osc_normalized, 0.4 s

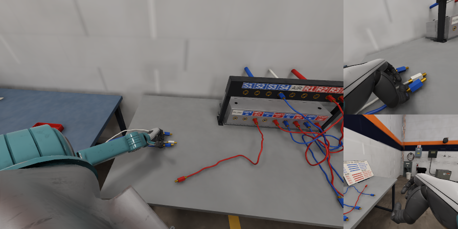R 394 -476 1065, 68 22 -70, 52 -81 25, 17, tips 17 24 106, 17 69 108, 6 43 74. L 427 407 822, 36 -30 -88, -78 -62 -11, 4, tips 18 -33 105, 18 -61 106, 6 -43 73. Base. Head 42 42. Camera 105 56 1450, 55 50 -67, 67 -74 0

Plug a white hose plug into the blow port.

[0.000, 0.000, 0.000, 0.000, 0.000, 0.000, 0.65, 0.000, 0.000, 0.000, 0.000, 0.000, 0.000, 0.000, 0.000, 0.000, -0.002, -0.003, -0.002, -0.017, 0.014, 0.000, 0.89, -0.010, 0.057, 0.031, -0.009, -0.055, 0.032, 0.000, 0.001, 0.010, 0.000, 0.000, 0.000, 0.000, 0.000]
